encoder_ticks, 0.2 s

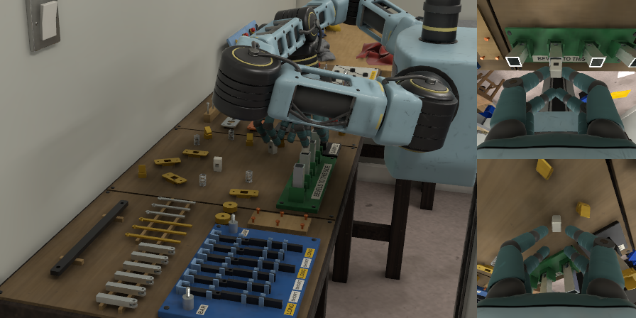R joints 114 53 -112 124 -73 78 14, 369 -158 45, -9 6 -99, -61 -79 1, 24, tips 19 -19 131, 19 21 131, -19 20 131, -19 -19 131. L joints 100 23 -83 121 -63 93 10, 263 13 115, -22 0 -97, 0 -100 0, 12, tips 19 13 130, 19 -15 131, -19 -7 128, -19 5 128. Torso joints 586. Base. Camera 90 1297 573, 23 -90 -37, -97 -26 2
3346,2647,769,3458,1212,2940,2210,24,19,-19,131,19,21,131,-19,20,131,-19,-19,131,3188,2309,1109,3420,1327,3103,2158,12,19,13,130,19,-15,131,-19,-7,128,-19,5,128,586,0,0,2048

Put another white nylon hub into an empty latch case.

3330,2645,759,3460,1191,2924,2213,15,19,-16,131,19,16,131,-19,15,131,-19,-15,131,3183,2310,1103,3424,1318,3098,2158,0,19,1,126,19,5,122,-19,2,124,-19,-4,123,586,0,0,2048
